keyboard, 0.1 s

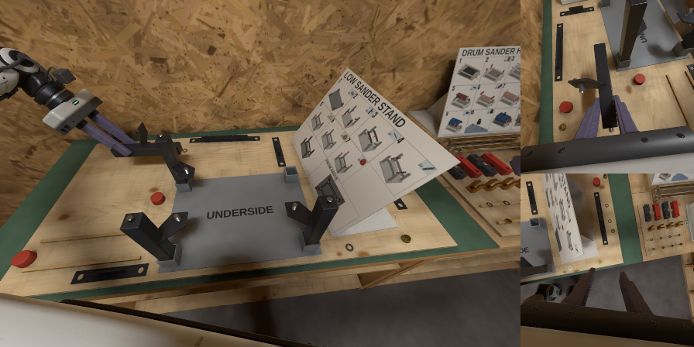R 392 183 171, 12 97 22, 97 -7 -22, 54. L -399 380 437, 52 86 -2, 4 -4 -100, 30. Base. Head 9 49. Camera 506, 0 75 66, 100 0 0

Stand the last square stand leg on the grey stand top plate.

L> d15 r21 k4 q6 l1 x30
